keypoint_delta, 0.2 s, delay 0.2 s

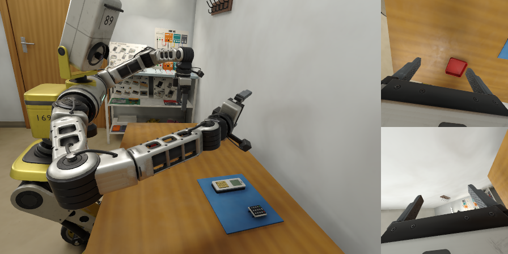R 177 189 639, 55 -11 83, -16 96 23, 110. L -18 266 914, 0 100 0, 24 0 -97, 110. Base. Camera 1219, 4 38 92, 100 -9 0

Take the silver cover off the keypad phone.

R514534564383602597431599454 L500500500 B500500500
